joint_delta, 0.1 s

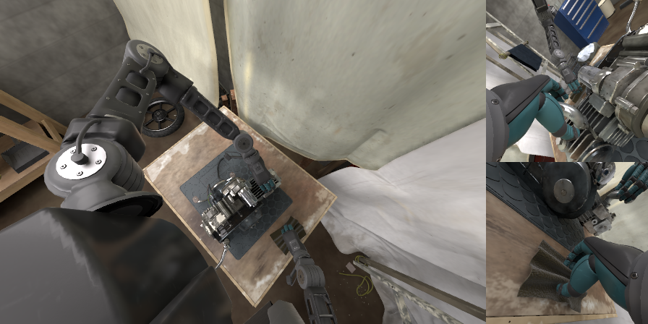R joints 17 47 -72 98 46 -18 -40, 356 -112 22, 31 3 -95, 13 99 7, 41, tips 15 18 124, 21 73 125, 4 75 125, -12 76 122. L joints 78 65 -121 117 121 -18 -91, 367 151 195, 23 -20 -95, 16 97 -17, 66, tips 15 -6 124, 21 -90 126, 4 -85 125, -12 -88 121. Torso joints 310. Base. Camera 192 47 889, 21 31 -93, 83 -56 0

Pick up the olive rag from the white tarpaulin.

R500500500500500501500493t500504500i500497500m500495500r500495500 L500501500500501500500493t500496500i500502500m500505500r500499500 B500500500
